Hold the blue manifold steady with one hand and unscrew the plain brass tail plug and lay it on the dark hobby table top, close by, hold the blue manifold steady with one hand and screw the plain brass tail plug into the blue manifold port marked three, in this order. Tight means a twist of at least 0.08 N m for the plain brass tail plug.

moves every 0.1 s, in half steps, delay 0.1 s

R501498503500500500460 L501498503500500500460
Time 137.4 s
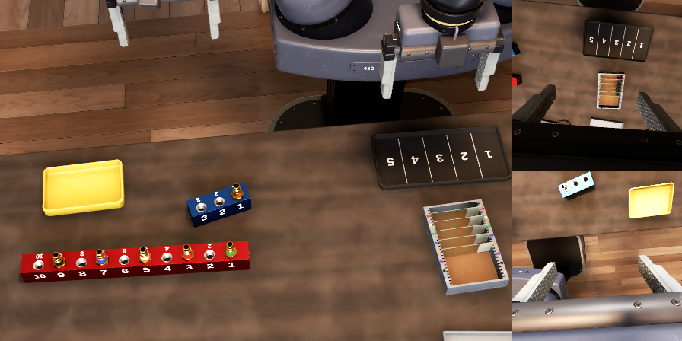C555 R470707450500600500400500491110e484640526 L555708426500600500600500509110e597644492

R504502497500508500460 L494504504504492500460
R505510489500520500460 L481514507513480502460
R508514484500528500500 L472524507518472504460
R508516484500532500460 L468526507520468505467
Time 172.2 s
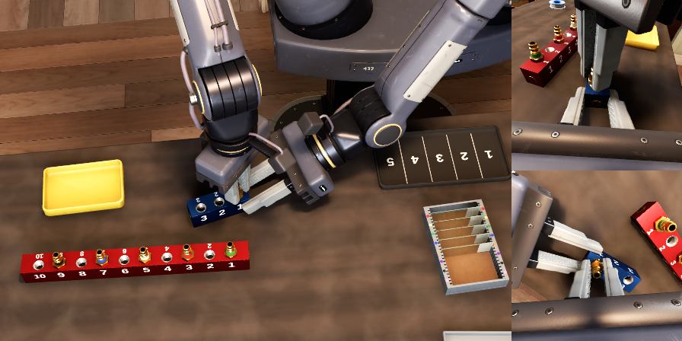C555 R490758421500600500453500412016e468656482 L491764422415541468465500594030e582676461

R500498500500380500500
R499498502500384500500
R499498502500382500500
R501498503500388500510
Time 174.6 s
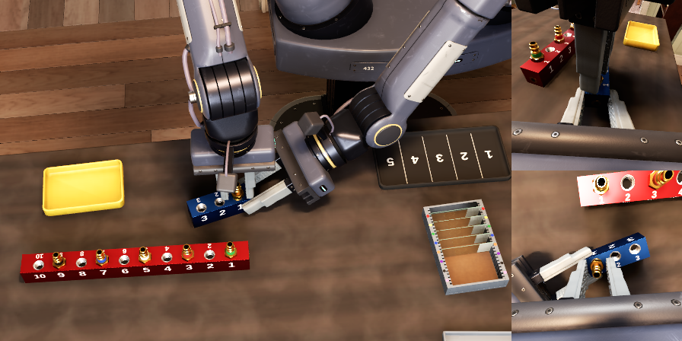C555 R490758420500600500400500506025e473653482 L491764422415541468465500594030e582676461

R502498501500618500500
R502498501500618500500
R502496501499620502500
R501498503499618502500
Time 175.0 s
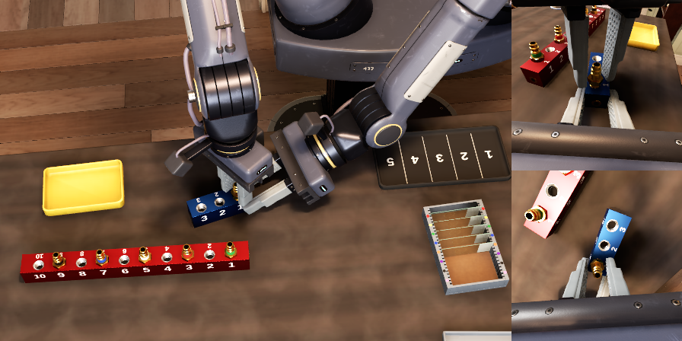C555 R490758420500600500430500571025e477651481 L491764422415541468465500594030e582676461

R501498503500616500500
R501498503500612500475
R502498501500572500500
R502498501500530500500
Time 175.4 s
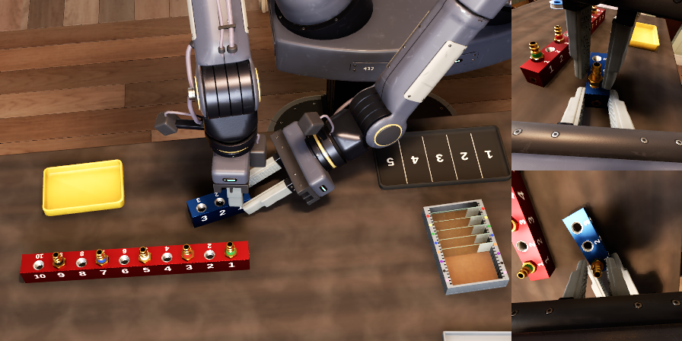C555 R490758420500600500511500599025e481649481 L491764422415541468465500594030e582676461

R501498503
hold
hold
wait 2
R502498501499454502500
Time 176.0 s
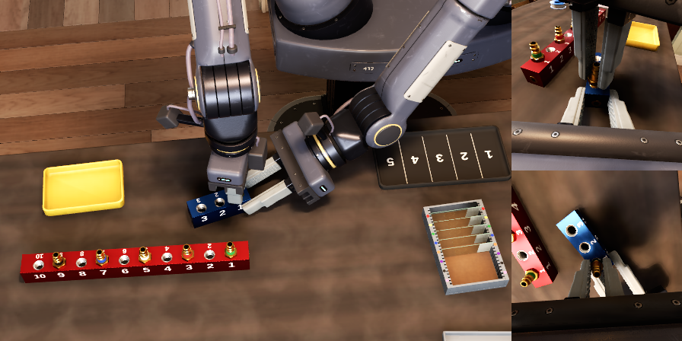C555 R490758420500600500517500599016e482649480 L491764422415541468465500594030e582676461

R502498501500406500500e477510502
R502498501498382499500
R502498501498382499500
R502498501500382500500
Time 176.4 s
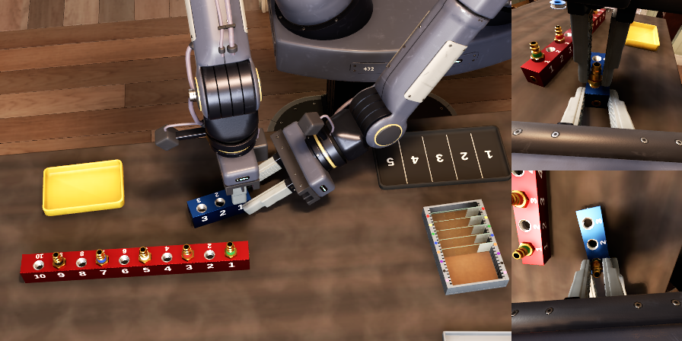C555 R490758420500600500466500594016e479651481 L491764422415541468465500594030e582676461

R502498501500382500500
R502498501500380500500
R501498503498380499500
R501498503500380500500
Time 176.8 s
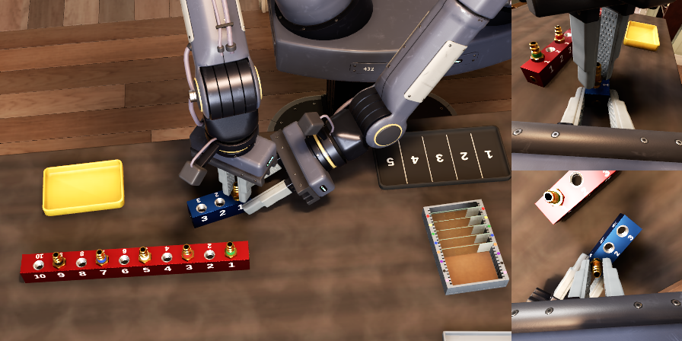C555 R490758420500600500408500538016e475652481 L491764422415541468465500594030e582676461

R501498503500380500500e473514501
R502498501501382498500
R502498501501382498500
R502498501500382500500
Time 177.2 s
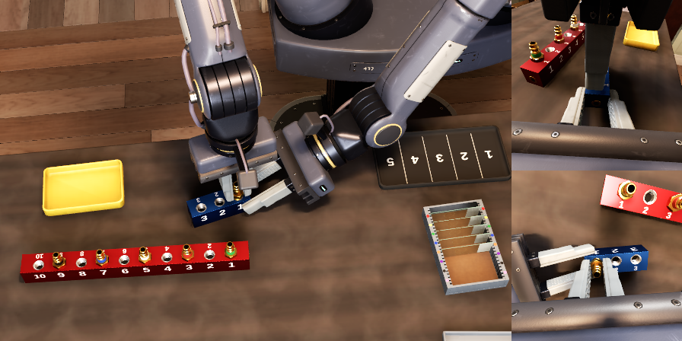C555 R490758420500600500410500456016e470654482 L491764422415541468465500594030e582676461

R502498501500382500500
R501498503500382500500
R501498503498380499500
R501498503498380499500e473520501
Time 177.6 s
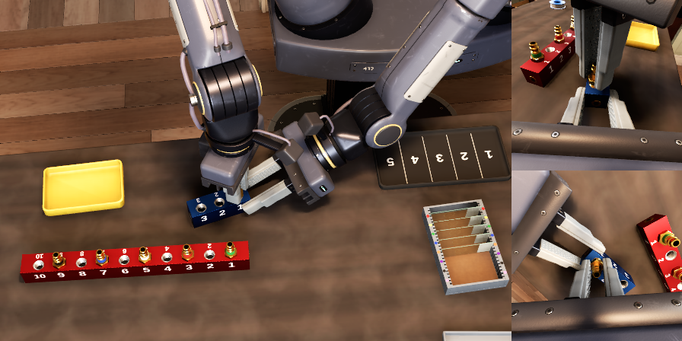C555 R490758420500600501472501404016e467657482 L491764422415541468465500594030e582676461

R502498501500380500500
R500498500500384500500
R500498500500388500510
R502498501500426500509
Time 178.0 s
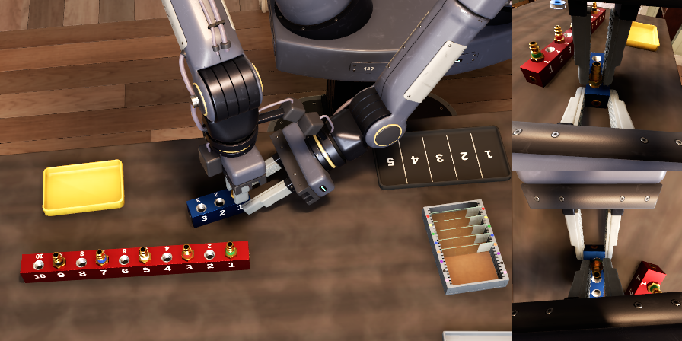C555 R490758421500600501552500415016e462660482 L491764422415541468465500594030e582676461

hold
R501498503
R501498503500508500500
R501498503500546500500
